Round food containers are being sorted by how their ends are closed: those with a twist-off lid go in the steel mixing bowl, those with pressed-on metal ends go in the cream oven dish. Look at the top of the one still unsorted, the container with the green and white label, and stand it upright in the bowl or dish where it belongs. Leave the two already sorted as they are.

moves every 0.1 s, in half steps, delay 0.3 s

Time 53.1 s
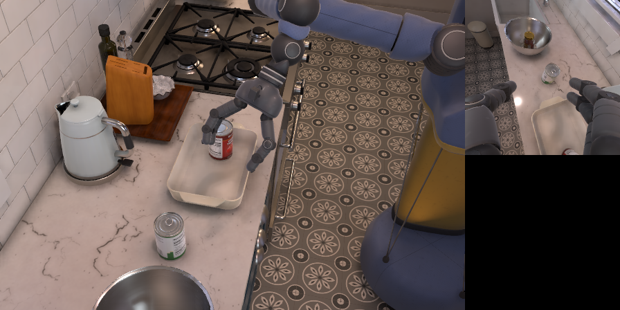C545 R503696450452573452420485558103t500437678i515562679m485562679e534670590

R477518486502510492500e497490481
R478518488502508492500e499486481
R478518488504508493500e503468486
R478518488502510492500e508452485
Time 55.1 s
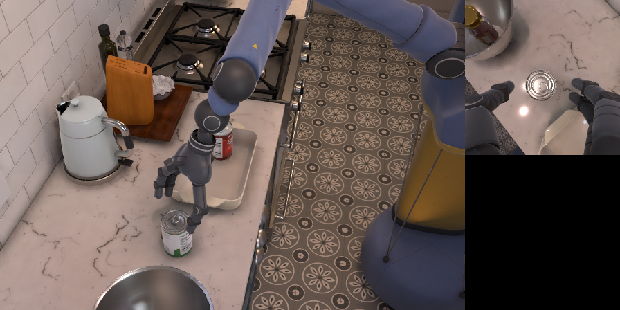C545 R472729433467592478445500583108t500434677i515565678m485565678e544627551

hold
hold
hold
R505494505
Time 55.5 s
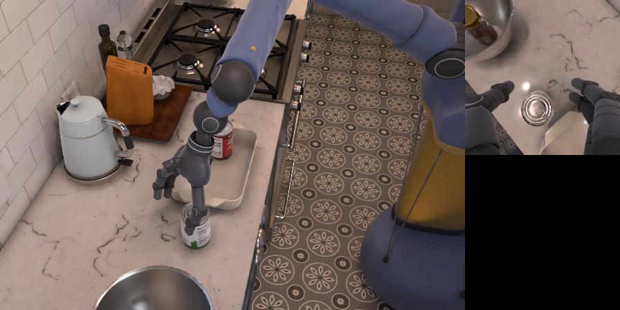C545 R471729433467592478445500583108t500434677i515565678m485565678e543627551

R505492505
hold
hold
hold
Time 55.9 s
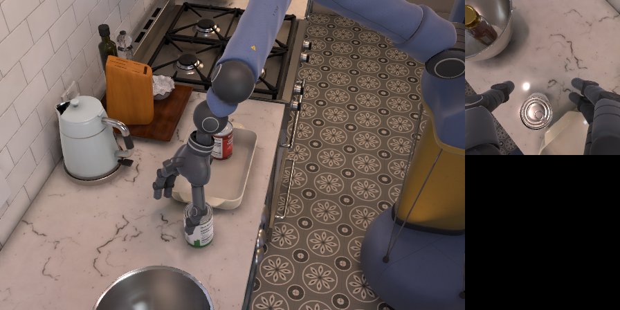C545 R471729433467592478445500583108t500434677i515565678m485565678e543627551

R510500502t500504500
R517506504500498500500t500509500i500496500m500496500
R529514509500494500500t500504500i500499500m500499500
R538522512500492498500t500508500i500494500m500494500
R542534513500492498500t500514499i500489500m500489500
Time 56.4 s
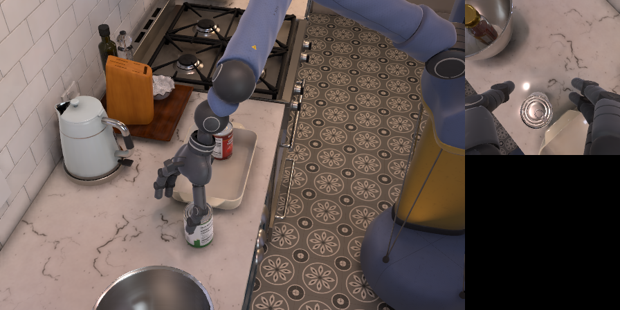C545 R472730433467592478444500583106t500436677i515565678m485565678e543627552

R540540514500492498500t500498500i500498500m500498500
R533544515500492498500t500498500i500497500m500497500
R524540510500492498500t500505500i500492500m500492500
R518536511500494498500t500498500i500499500m500499500
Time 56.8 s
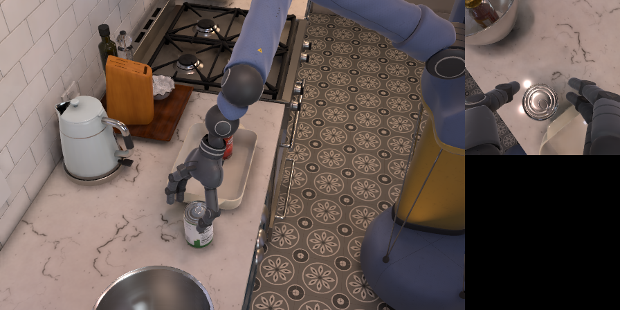C545 R480736436469592477440500580086t500448676i515557678m485557678e542629556

R512528509500496498500t500509499i500490499m500490499
R509516506500496498500t500499500i500499500m500499500
R507508504
Ri500502500m500502500
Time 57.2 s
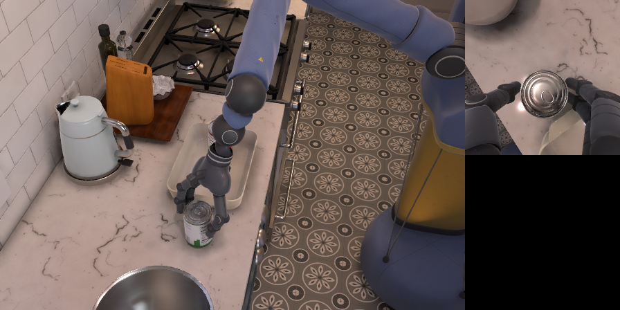C545 R484745438471593476436500577083t500447677i515553678m485553678e540634559

hold
hold
hold
hold
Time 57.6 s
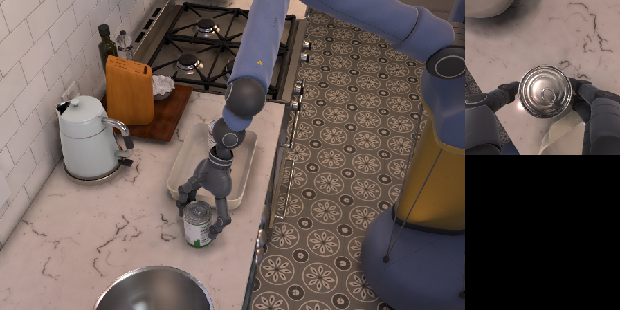C545 R485747438472593476435500576081t500448677i515551678m485551678e540635560

R502496500
hold
hold
R504496501
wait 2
Rt500505500i500495500m500495500
hold
Rt500505500i500495500m500495500
Rt500505500i500495500m500500499
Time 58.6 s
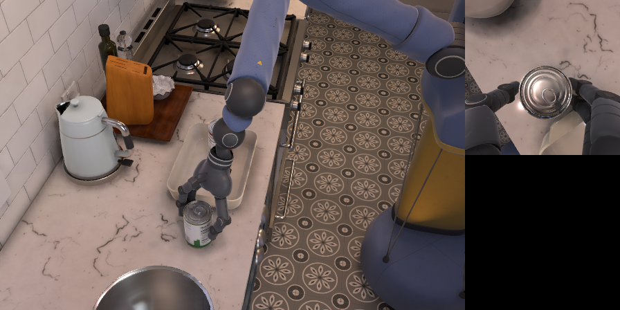C545 R485747438472593476435500576081t500448677i515551678m485551678e540635560

Rt500505500i500499500m500501500
Rt500505500i500501500m500501500
Rt500505500i500501500
Rt500505499i500494499m500495500
